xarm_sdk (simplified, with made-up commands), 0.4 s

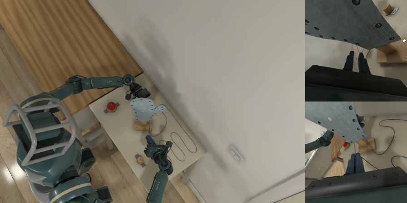R 484 -71 115, 3 92 -39, 82 -24 -52, 2. L 567 57 115, 20 -93 -31, -36 22 -91, 15. Base. Camera 205 -553 1754, 22 36 -91, 89 -45 3
right.set_servo_cartesian([483.7, -71.5, 115.5, -126.7, -49.8, 27.9])
right.set_gripper_position(14)
left.set_servo_cartesian([567.4, 57.4, 115.1, -108.7, -17.2, -162.3])
left.set_gripper_position(115)
base.move(0.0, 0.0, 0.0)

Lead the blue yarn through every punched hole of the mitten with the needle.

right.set_servo_cartesian([492.7, -63.1, 111.6, -114.3, -42.1, 7.6])
right.set_gripper_position(0)
left.set_servo_cartesian([567.3, 57.6, 115.2, -108.6, -17.3, -162.3])
base.move(-0.1, -0.1, 0.0)
